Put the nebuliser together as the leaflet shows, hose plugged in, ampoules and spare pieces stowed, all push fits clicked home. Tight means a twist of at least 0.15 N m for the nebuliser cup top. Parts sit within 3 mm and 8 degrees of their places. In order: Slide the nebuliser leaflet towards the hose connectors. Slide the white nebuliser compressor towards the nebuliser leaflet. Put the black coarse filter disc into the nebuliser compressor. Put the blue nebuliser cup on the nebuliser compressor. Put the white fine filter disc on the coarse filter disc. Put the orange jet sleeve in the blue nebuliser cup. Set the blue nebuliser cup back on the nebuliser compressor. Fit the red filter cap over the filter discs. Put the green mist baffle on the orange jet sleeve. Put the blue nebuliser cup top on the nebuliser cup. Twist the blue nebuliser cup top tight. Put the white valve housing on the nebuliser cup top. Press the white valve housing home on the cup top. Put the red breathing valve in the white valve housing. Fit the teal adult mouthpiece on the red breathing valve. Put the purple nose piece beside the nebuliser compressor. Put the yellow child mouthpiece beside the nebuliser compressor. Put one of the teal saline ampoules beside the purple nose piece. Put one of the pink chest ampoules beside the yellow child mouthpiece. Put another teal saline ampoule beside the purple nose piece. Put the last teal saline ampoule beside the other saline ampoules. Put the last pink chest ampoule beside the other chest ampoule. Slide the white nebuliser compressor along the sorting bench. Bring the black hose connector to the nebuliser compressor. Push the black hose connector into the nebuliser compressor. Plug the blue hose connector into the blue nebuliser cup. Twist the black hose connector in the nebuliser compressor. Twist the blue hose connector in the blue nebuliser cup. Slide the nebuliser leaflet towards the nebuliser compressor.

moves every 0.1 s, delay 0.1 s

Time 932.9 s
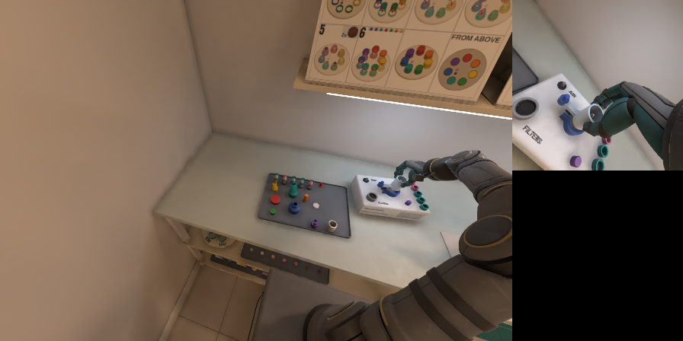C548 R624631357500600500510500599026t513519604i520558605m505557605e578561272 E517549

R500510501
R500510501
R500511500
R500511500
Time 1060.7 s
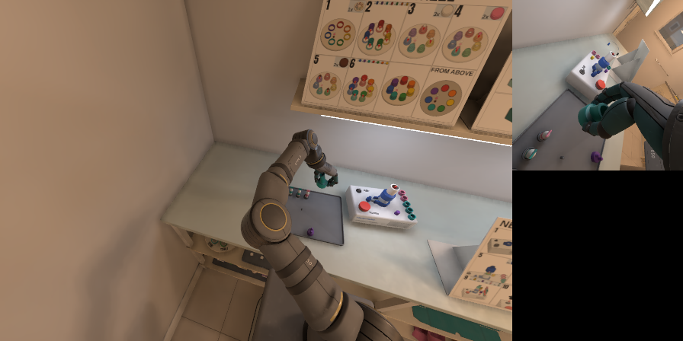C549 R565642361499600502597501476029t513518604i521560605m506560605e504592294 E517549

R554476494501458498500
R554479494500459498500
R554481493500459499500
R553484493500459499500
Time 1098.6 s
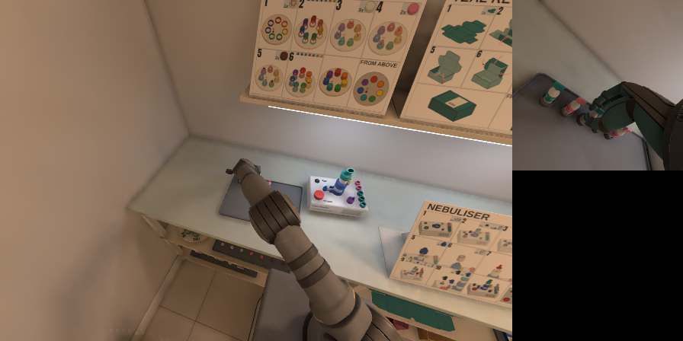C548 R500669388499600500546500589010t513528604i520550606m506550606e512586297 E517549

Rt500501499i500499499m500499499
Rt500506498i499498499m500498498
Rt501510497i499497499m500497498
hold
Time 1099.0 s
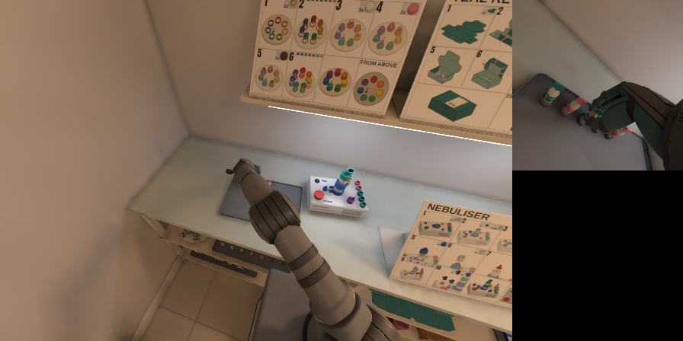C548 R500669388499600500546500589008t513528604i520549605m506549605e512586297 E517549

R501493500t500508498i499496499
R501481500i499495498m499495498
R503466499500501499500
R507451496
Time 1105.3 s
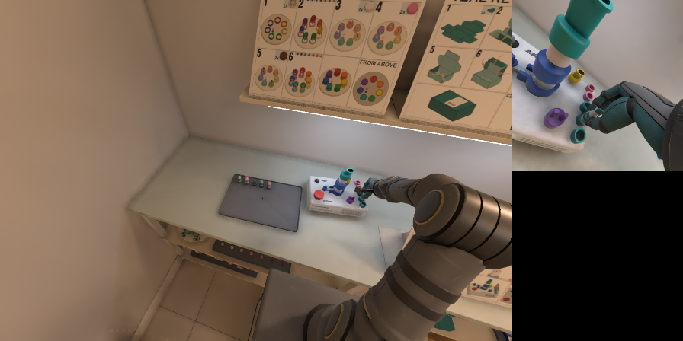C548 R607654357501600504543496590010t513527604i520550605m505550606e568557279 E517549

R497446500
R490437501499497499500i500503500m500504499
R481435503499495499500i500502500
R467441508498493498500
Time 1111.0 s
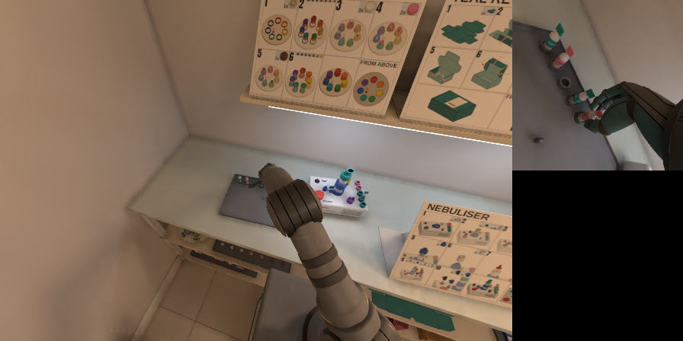C548 R518669384517598501495500600017t513524604i520554605m505555605e520575296 E517549

Rt500504500i500495500m500496500
Rt500504500i500495500m500496500
Rt500499500i500500499m500495500
Ri500501499m500495500
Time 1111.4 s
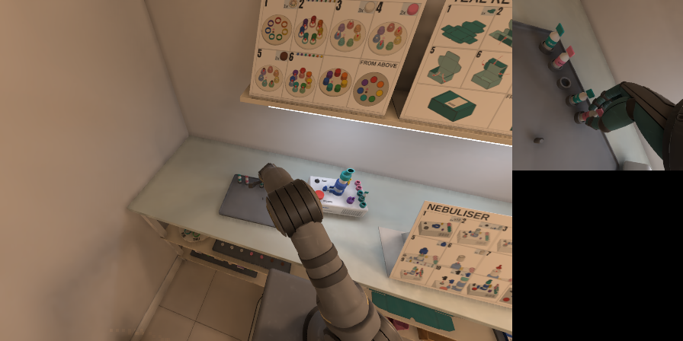C548 R518669384517598501495500600009t513528605i520550606m505550605e520575296 E517549

Rt500503499i500498499m500500499
Rt501509498i499495500m500500499
R501497500
R501488500t500506499
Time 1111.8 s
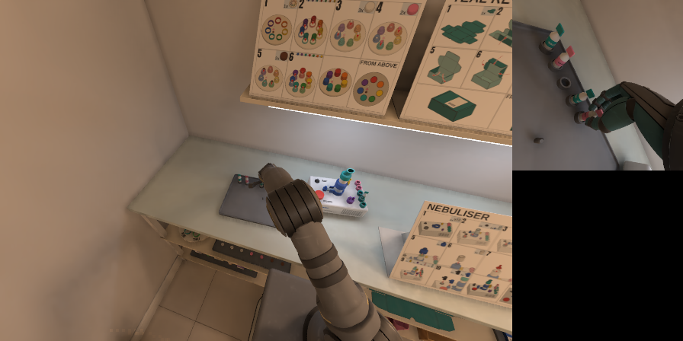C548 R518669384517598501495500600008t513528605i520549605m505549605e520575296 E517549

R503476500500501500500t500506498m500498499
R509463504500502499500i499495498m500497499
R518455509500503498500t501507498
R533456515500505496500
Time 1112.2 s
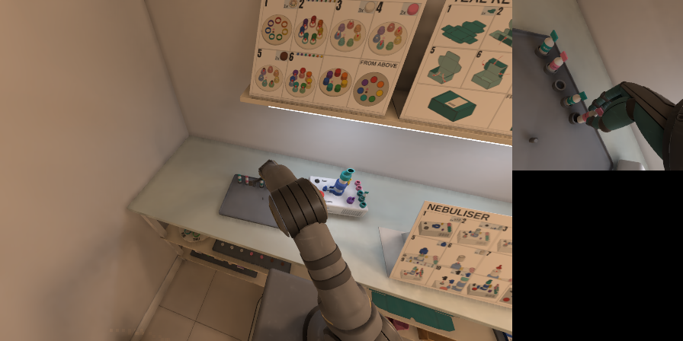C548 R518665384517598501496500600008t512529605i520549606m505549605e522571294 E517549

R547461518500506495500m500498499
R559469518500506494500
R566476515500505494500
R571482511500504495500
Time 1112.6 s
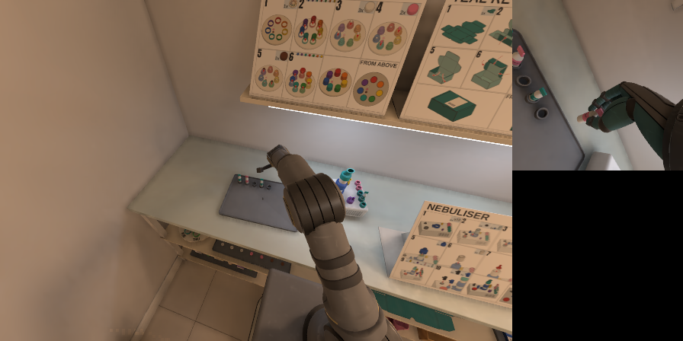C548 R530651389522598500502500600007t512529605i520549606m505549605e528567294 E517549

R573486507500503496500
R574489503500502497500
R574491499
R574492495
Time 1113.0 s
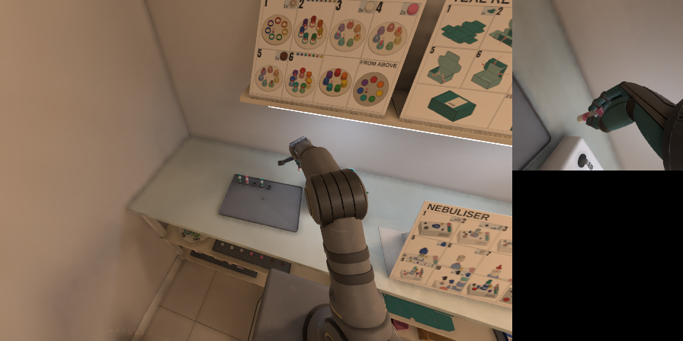C548 R549647392527596499506500600007t512529605i520549606m505549605e534567296 E517549

R574493492500499499500
R573494489500497500500
R573494486500496501500
R573494483500495503500
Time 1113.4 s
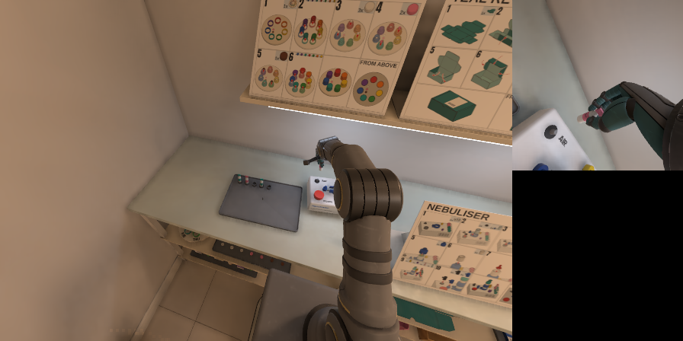C548 R572645390528596499505500600007t512529605i520549606m505549605e547565296 E517549

R572494481500494504500t503507498
R569494479500492505500
R566496477500491506500
R557500477500490507500i499495498
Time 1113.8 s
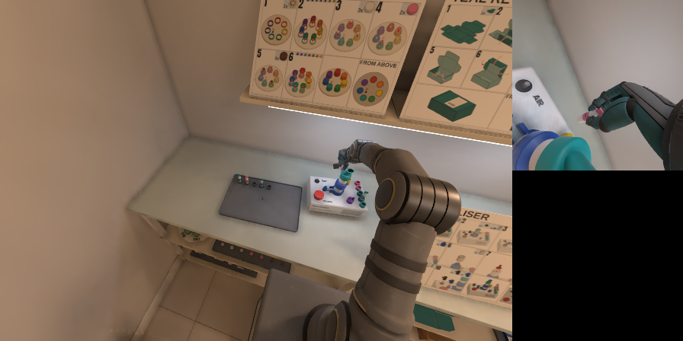C548 R594644385525597500499501600007t513529605i520549606m505549605e565564291 E517549

R546505480500491507500
R529511486501493505500t501506498
R515516492
R506514497
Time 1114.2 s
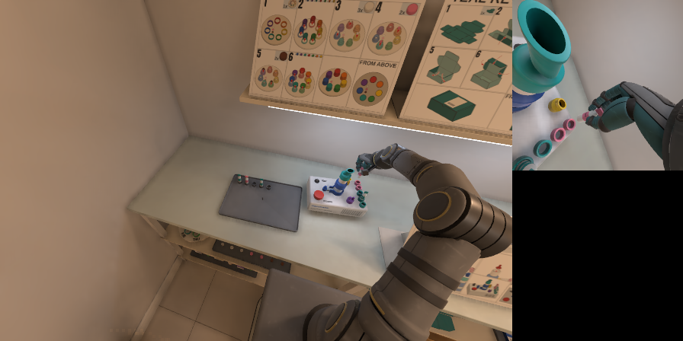C548 R608644379519598501490501599007t513529605i520549605m505549605e580568285 E517549

R502509499
hold
hold
hold
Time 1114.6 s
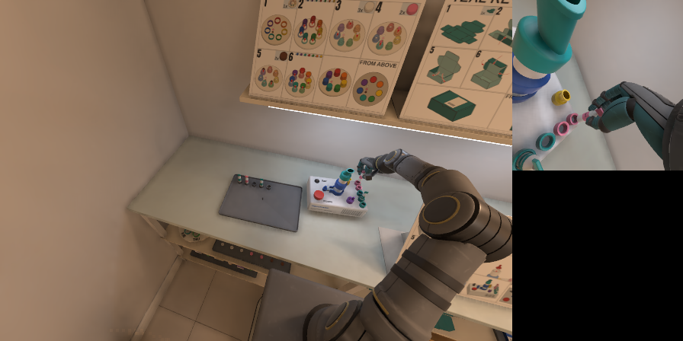C548 R610648378517599503487500599007t513529604i520549605m505549605e583570284 E517549

hold
hold
hold
hold
R499500500
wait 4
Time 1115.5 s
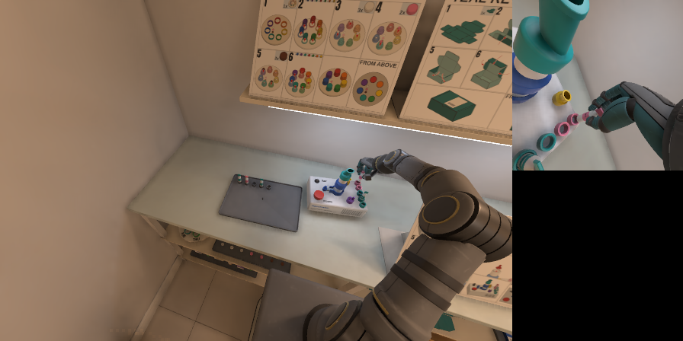C548 R610649378517598503487500599007t513529604i520549605m505549605e583570284 E517549

R500501499500502501500
R501502499501503502500
R501503499502505503500
R501504499502507504500
R501504499502507504500
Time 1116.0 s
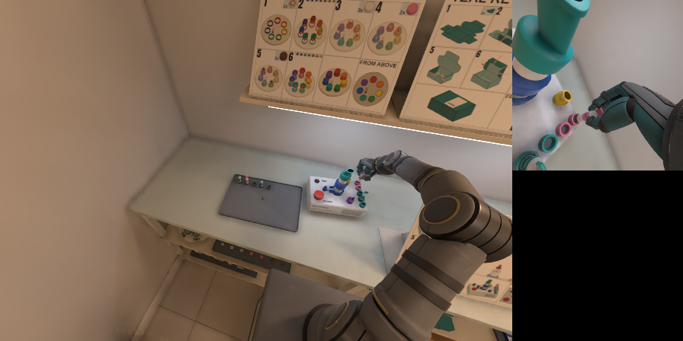C548 R610649377515599503491498600007t513529604i520549605m505549605e583570284 E517549

R501503499502506503500
R500504499502504502500
R500505500
R500507500
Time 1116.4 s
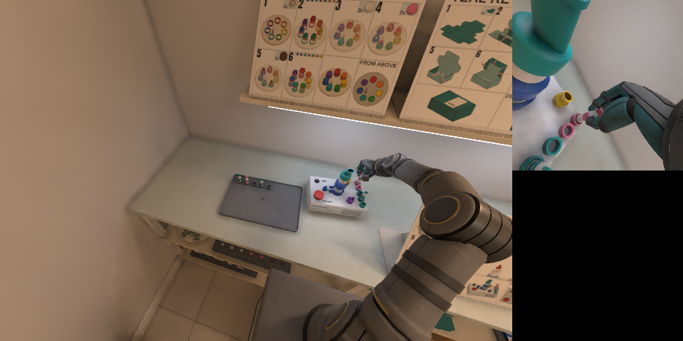C548 R610651377512599504497496600007t513529604i520549605m505549605e583570284 E517549

R500508500
R500509500
R501509500
R501507500
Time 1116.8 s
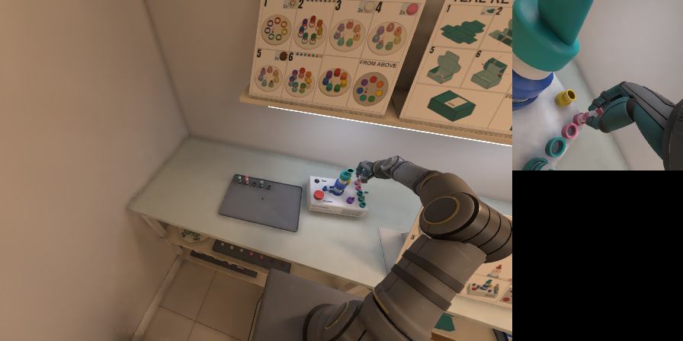C548 R610653377512599505498496600007t513529604i520549605m505549605e583571284 E517549

hold
hold
hold
Rt501505499i499497499m500499500
R500499500t500502500i500499500
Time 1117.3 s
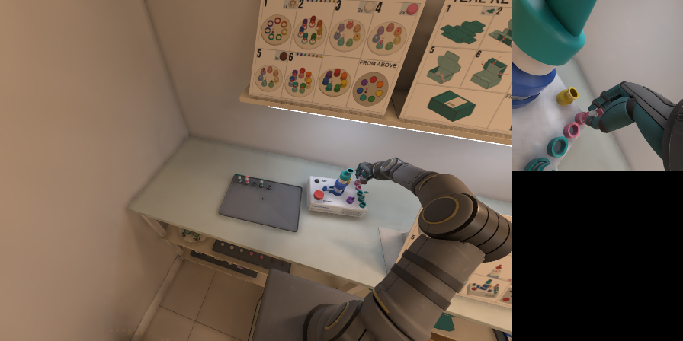C548 R610655377512599505498495600008t513528605i520549605m506549605e584572285 E517549

Rt500499500i500501500m500501500
R500496500t500499500i500501500
R500487500t500498500i500502500m500502500
R499476500500501500500t500498500i500503500m500503500
R495469503500503501500t500495500i500506500m500506500
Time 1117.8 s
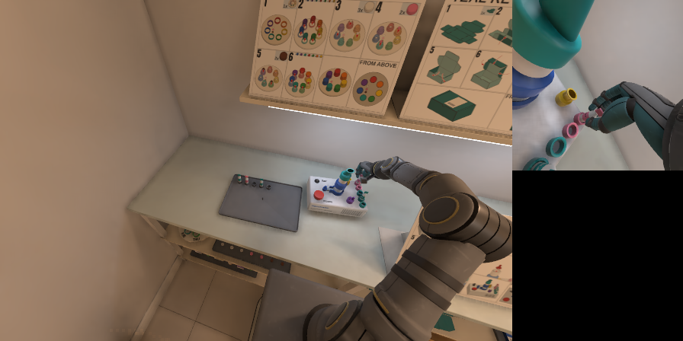C548 R610653377512599505497496600011t512526605i520551606m506550605e584571284 E517549

R488470507500506501500
R473480514499513502500m500504500
R459491520499520503500
R444500523500527505500
